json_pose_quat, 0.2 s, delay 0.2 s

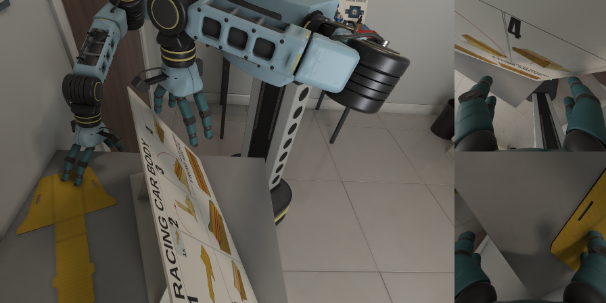R 605 -68 785, 17 9 -98, 86 48 19, 112, tips 19 -86 119, 19 87 118, -19 87 118, -19 -87 118. L 453 142 1004, 0 0 -100, 0 -100 0, 112, tips 19 66 131, 19 -66 131, -19 -66 131, -19 66 131. Base. Camera 699 518 1361, -51 -49 -71, -74 67 8
{"right": {"position": [0.605, -0.068, 0.785], "rotation": [0.051, 0.504, 0.858, 0.083], "gripper": 0.112, "thumb": [0.019, -0.086, 0.119], "index": [0.019, 0.087, 0.118], "middle": [-0.019, 0.087, 0.118], "ring": [-0.019, -0.087, 0.118]}, "left": {"position": [0.453, 0.142, 1.004], "rotation": [0.000, 1.000, 0.001, -0.001], "gripper": 0.112, "thumb": [0.019, 0.066, 0.131], "index": [0.019, -0.066, 0.131], "middle": [-0.019, -0.066, 0.131], "ring": [-0.019, 0.066, 0.131]}, "base": [0.000, 0.000, 0.000]}

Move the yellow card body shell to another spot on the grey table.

{"right": {"position": [0.571, -0.106, 0.781], "rotation": [0.049, 0.504, 0.858, 0.084], "thumb": [0.019, -0.087, 0.119], "index": [0.019, 0.085, 0.119], "middle": [-0.019, 0.085, 0.119], "ring": [-0.019, -0.086, 0.118]}}
